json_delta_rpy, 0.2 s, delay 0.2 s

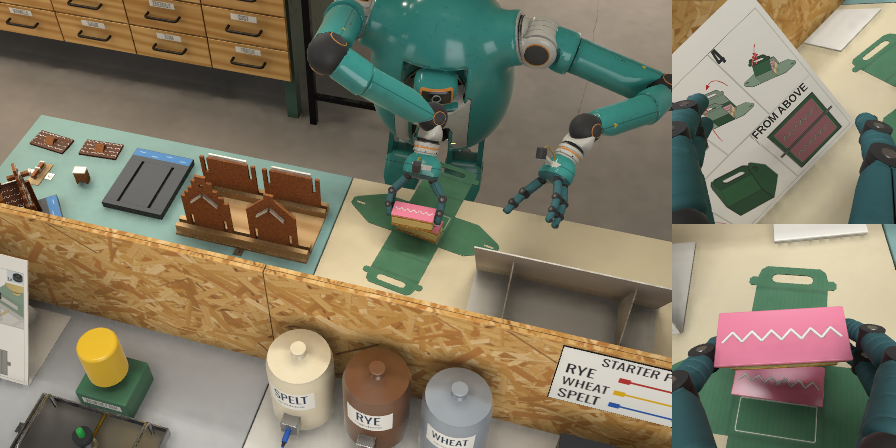R 463 17 948, 67 -3 -74, -6 -100 -1, 99, tips 0 -60 146, 12 56 147, -12 56 146. L 495 284 1050, 82 -38 -42, -56 -64 -52, 126, tips 0 75 145, 12 -74 147, -12 -74 147. Base. Camera 1787 209 2454, -63 -18 -76, -25 97 -3

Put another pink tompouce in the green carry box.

{"right": {"position": {"x": -30.3, "y": 8.0, "z": -2.0}, "rotation": {"roll": 0.1, "pitch": 0.4, "yaw": -2.9}, "grip": 0.66}}
